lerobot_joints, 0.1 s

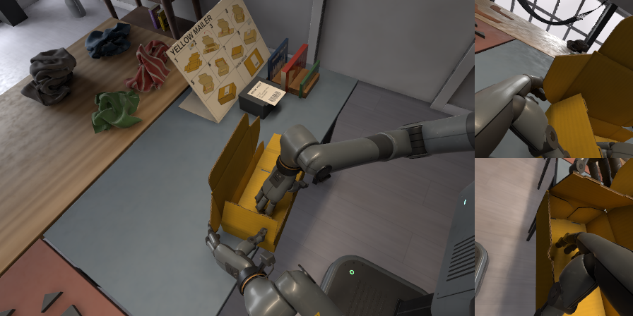R joints 23 23 -40 114 40 -92 -6, 456 -28 31, -16 -24 -96, 42 86 -28, 96, tips 20 -24 117, 30 117 116, 6 118 116, -19 113 117. L joints -15 11 -12 131 25 -53 60, 511 135 107, 30 -82 -49, -91 -40 11, 96, tips 15 19 118, 30 -113 119, 6 -109 124, -18 -106 121. Torso joints 661. Base. Camera 328 303 794, 36 -42 -83, -84 -53 -10
{"right_j1.pos": 23.2, "right_j2.pos": 22.9, "right_j3.pos": -39.7, "right_j4.pos": 113.6, "right_j5.pos": 40.0, "right_j6.pos": -92.2, "right_j7.pos": -5.8, "right_grip.pos": 100, "right_thumb_x.pos": 19.5, "right_thumb_y.pos": -24.3, "right_thumb_z.pos": 116.8, "right_index_x.pos": 30.4, "right_index_y.pos": 117.4, "right_index_z.pos": 116.0, "right_middle_x.pos": 5.6, "right_middle_y.pos": 118.4, "right_middle_z.pos": 115.6, "right_ring_x.pos": -18.6, "right_ring_y.pos": 113.3, "right_ring_z.pos": 117.1, "left_j1.pos": -15.0, "left_j2.pos": 10.8, "left_j3.pos": -11.5, "left_j4.pos": 130.9, "left_j5.pos": 24.6, "left_j6.pos": -53.3, "left_j7.pos": 59.9, "left_grip.pos": 100, "left_thumb_x.pos": 15.3, "left_thumb_y.pos": 18.9, "left_thumb_z.pos": 118.3, "left_index_x.pos": 29.9, "left_index_y.pos": -113.2, "left_index_z.pos": 119.0, "left_middle_x.pos": 5.6, "left_middle_y.pos": -108.5, "left_middle_z.pos": 124.2, "left_ring_x.pos": -17.9, "left_ring_y.pos": -105.7, "left_ring_z.pos": 121.2, "t1.pos": 660.9, "forward.pos": 0.0, "left.pos": 0.0, "turn_left.pos": 0.0}

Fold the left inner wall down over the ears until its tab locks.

{"right_j1.pos": 24.2, "right_j2.pos": 22.4, "right_j3.pos": -40.1, "right_j4.pos": 110.9, "right_j5.pos": 41.6, "right_j6.pos": -93.3, "right_j7.pos": -6.7, "right_grip.pos": 100, "right_thumb_x.pos": 16.5, "right_thumb_y.pos": -23.8, "right_thumb_z.pos": 116.9, "right_index_x.pos": 30.3, "right_index_y.pos": 117.4, "right_index_z.pos": 116.0, "right_middle_x.pos": 5.6, "right_middle_y.pos": 118.2, "right_middle_z.pos": 116.9, "right_ring_x.pos": -18.4, "right_ring_y.pos": 114.1, "right_ring_z.pos": 116.6, "left_j1.pos": -15.1, "left_j2.pos": 7.8, "left_j3.pos": -18.2, "left_j4.pos": 130.4, "left_j5.pos": 4.9, "left_j6.pos": -54.2, "left_j7.pos": 70.4, "left_grip.pos": 100, "left_thumb_x.pos": 17.1, "left_thumb_y.pos": 18.2, "left_thumb_z.pos": 118.7, "left_index_x.pos": 29.9, "left_index_y.pos": -112.1, "left_index_z.pos": 119.3, "left_middle_x.pos": 5.6, "left_middle_y.pos": -107.7, "left_middle_z.pos": 123.6, "left_ring_x.pos": -18.1, "left_ring_y.pos": -105.2, "left_ring_z.pos": 121.5, "t1.pos": 660.0, "forward.pos": 0.0, "left.pos": 0.0, "turn_left.pos": 0.0}
